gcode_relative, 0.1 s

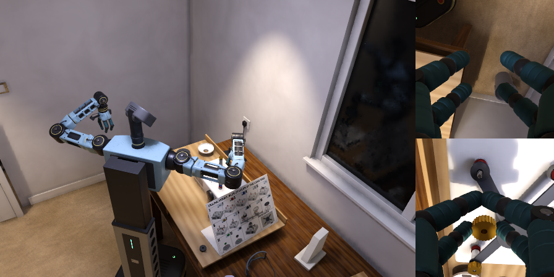R 350 -468 278, 1 1 -100, -77 63 0, 0, tips 18 -8 128, 19 4 126, -19 18 131, -19 -19 131. L 330 371 400, 0 0 -100, 49 87 0, 28, tips 19 22 131, 19 -22 131, -19 -21 131, -19 21 131. Base. Camera -1129 -682 1607, 77 20 -60, 27 -96 3

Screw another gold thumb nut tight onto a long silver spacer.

T1 G91 G1 X-2.0 Y-4.5 Z-7.5 A0.0 B-0.1 C2.7 S0.0
T2 G91 G1 X0.0 Y0.0 Z0.0 A0.0 B0.0 C0.0 S27.9
